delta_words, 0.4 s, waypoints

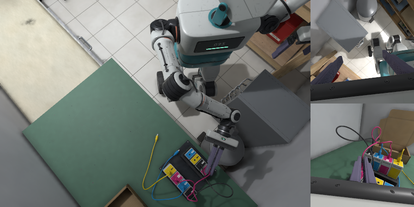R 231 918 -57, -36 23 -90, -93 0 37, 7. L 582 792 432, 0 100 0, -99 0 -13, 128. Base. Camera 1038, 0 97 25, 100 0 0

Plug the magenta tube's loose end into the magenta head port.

R left 2 down 10 away 2 tipnear 2 tipright 2 close 7 B500500500
